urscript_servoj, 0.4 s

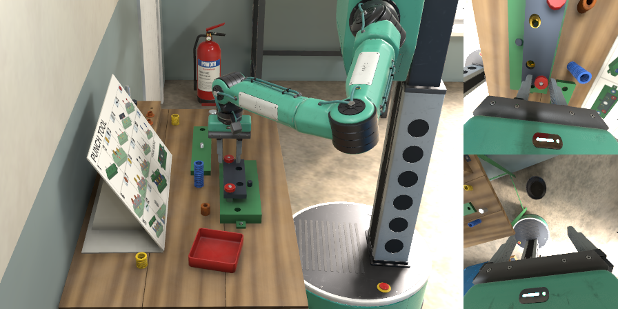R joints 113 54 -92 118 -71 98 -115, 477 -241 336, 0 0 -100, 0 -100 0, 110. L joints 48 76 -61 120 76 -85 137, 447 403 73, -1 1 -100, 100 8 -1, 37. Torso joints 651. Base. Camera 346 1793 962, 6 -84 -53, -100 -8 2
servoj([1.9660, 0.9505, -1.6049, 2.0561, -1.2321, 1.7146, -2.0150]) # right
rq_move(0) # right
servoj([0.8360, 1.3309, -1.0565, 2.1011, 1.3259, -1.4854, 2.3859]) # left
rq_move(170) # left
set_torso([0.651])
set_base([0.000, 0.000, 0.0000])

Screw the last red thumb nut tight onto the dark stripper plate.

servoj([1.9644, 0.9509, -1.6060, 2.0577, -1.2340, 1.7127, -2.0144]) # right
servoj([0.8422, 1.3340, -1.0655, 2.1001, 1.3286, -1.4740, 2.2700]) # left
rq_move(255) # left
set_torso([0.652])
set_base([0.000, 0.000, 0.0003])
